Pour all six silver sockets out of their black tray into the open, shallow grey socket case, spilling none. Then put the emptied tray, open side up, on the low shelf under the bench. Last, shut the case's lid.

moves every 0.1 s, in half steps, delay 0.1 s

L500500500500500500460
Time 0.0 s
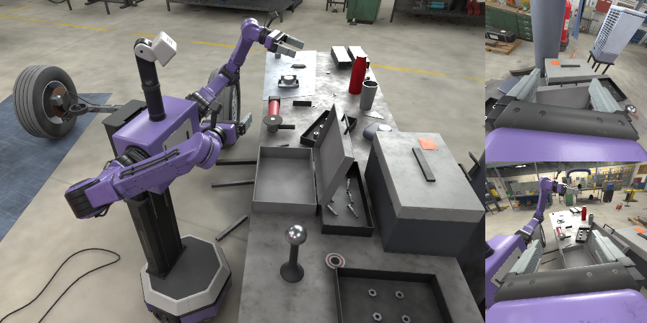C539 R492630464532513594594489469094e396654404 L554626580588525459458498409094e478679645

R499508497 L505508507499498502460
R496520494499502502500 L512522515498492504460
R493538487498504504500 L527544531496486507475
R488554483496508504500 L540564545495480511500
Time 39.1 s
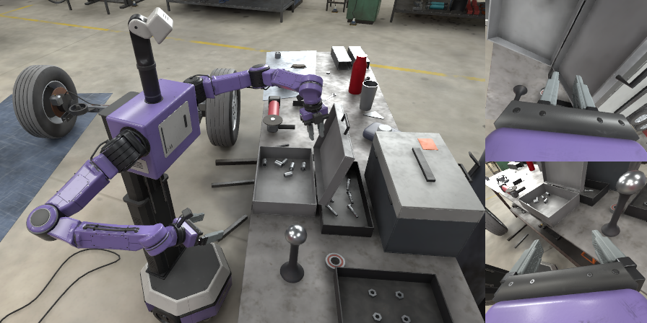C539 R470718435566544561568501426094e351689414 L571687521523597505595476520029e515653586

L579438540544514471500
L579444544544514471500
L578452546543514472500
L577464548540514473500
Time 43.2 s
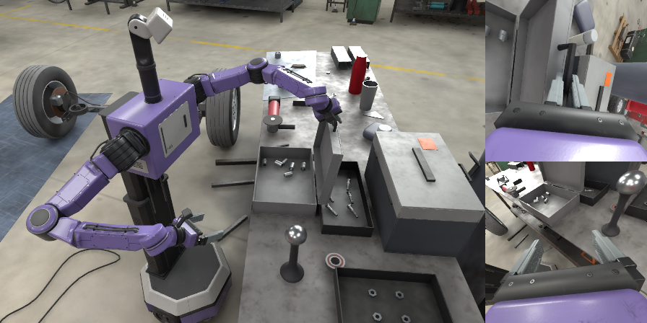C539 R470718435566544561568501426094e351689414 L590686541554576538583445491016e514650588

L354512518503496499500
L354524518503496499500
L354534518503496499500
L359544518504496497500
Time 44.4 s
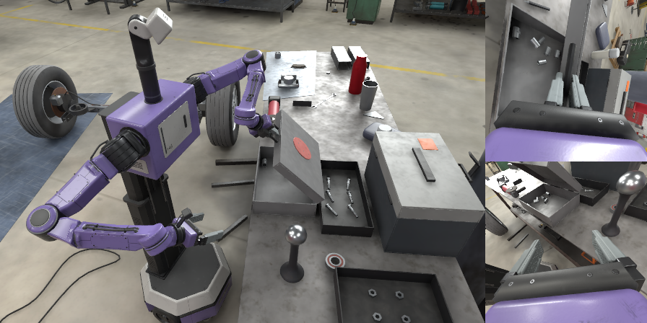C539 R470718435566544561568501426094e351689414 L528707548557570542580440492016e510648606

L411618511502496496500
L420624511502498496500
L428626509502498496500
L440624508502498496500
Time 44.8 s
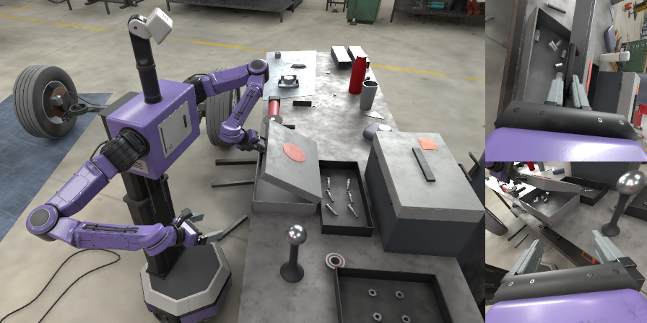C539 R470718435566544561568501426094e351689414 L514724549558568544578438492016e514656598

L452618507
L462606505501498498500
L471592503
L480576504501498498500
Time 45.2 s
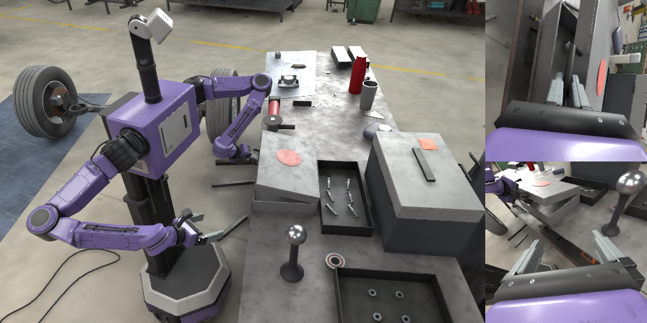C539 R470718435566545561568501426094e351689414 L507742550559566546577437492016e517668589

L485564504
L489554504
L492546503
L493540501500500500500
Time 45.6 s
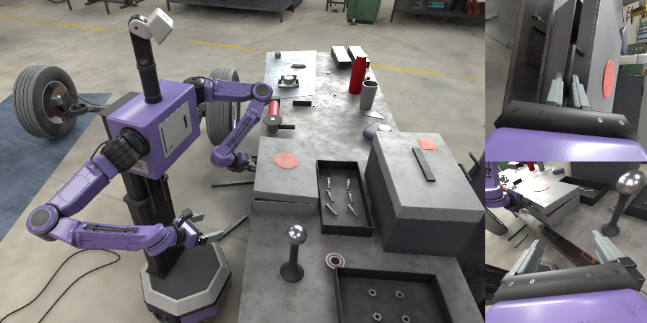C539 R470718435566545561568501426094e351689414 L505752550560566546577436492016e516676585

L495534502
hold
L497512501
hold
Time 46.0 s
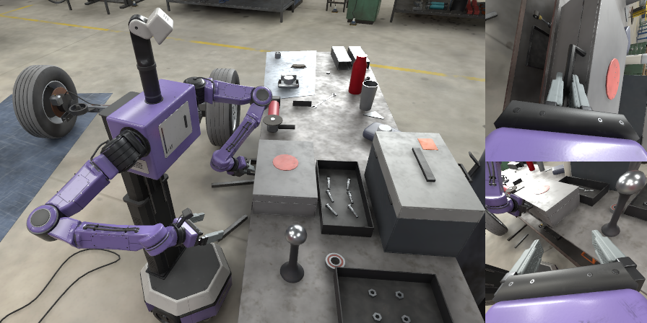C539 R470718435566545561568501426094e351689414 L504757550560565546576436492016e516680583

hold
L499502502500500500500
hold
L499502502500500500513
hold
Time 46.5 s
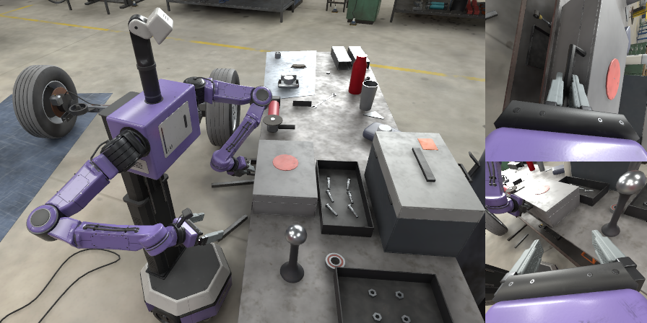C539 R470718435566544561568501426094e351689414 L504757550560566546576436492016e516681584

hold
hold
L501496498
L492488494
L480476486
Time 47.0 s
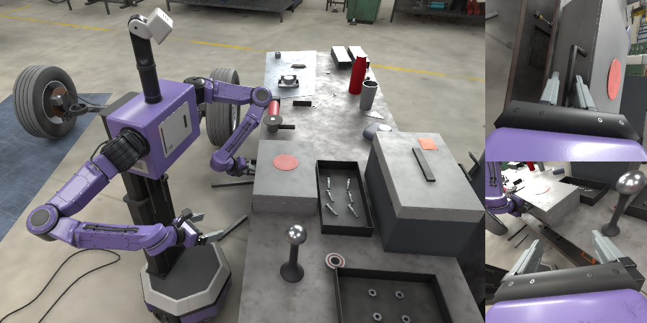C539 R470718435566544561568501426094e351689414 L504758550560566546577436492029e516681584

L469458478
L462444477501500498500
L472434488
L485430504
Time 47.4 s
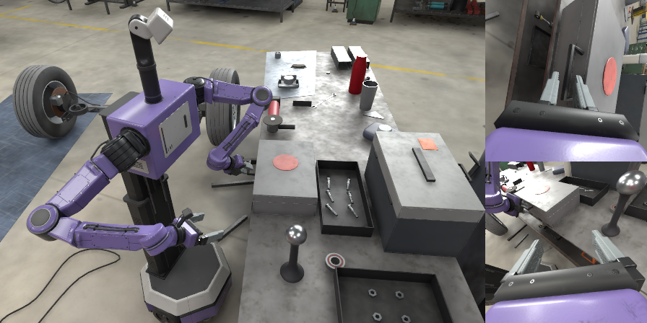C539 R470718435566544561568501426094e351689414 L500752548560566546576436492029e516678579

L499440515
L505452521
L505470516
hold
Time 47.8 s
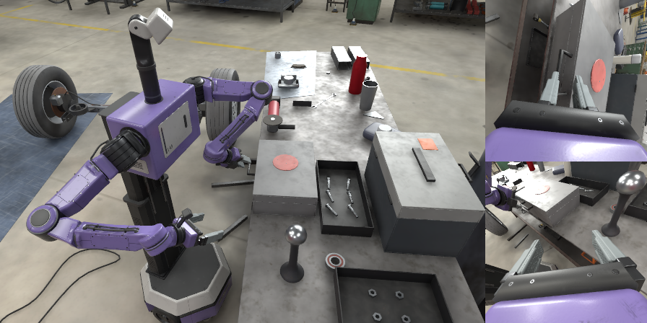C539 R470718435566544561568501426094e351689414 L499742549560565546576436492029e517670580

hold
hold
hold
hold
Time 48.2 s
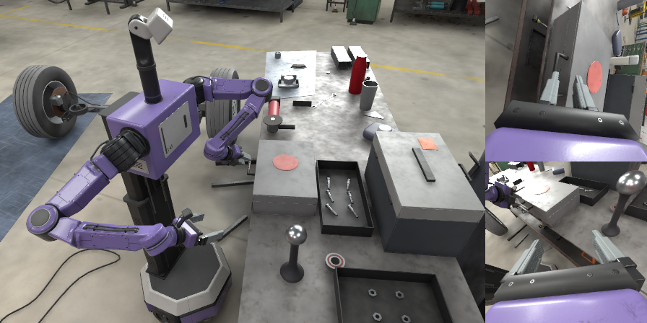C539 R470718435566544561568501426094e351689414 L499741550560565546576436492029e517669581

hold
hold
hold
hold
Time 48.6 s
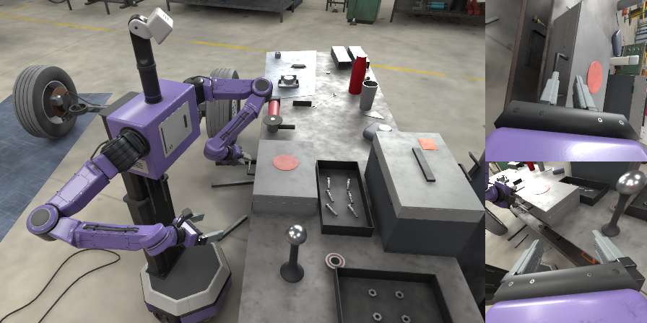C539 R470718435566544561568501426094e351689414 L499741550560565547576436492029e517669581

hold
hold
hold
hold
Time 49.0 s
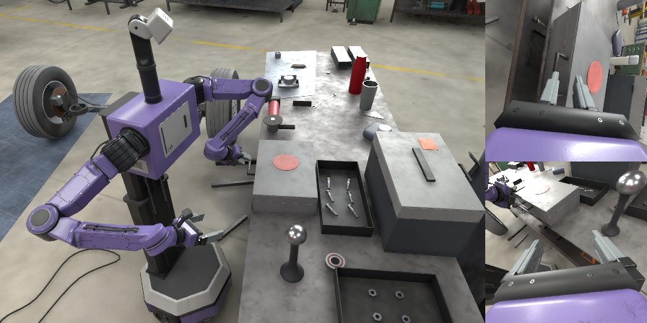C539 R470718435566544561568501426094e351689414 L499741550560565547576436492029e517669581

done
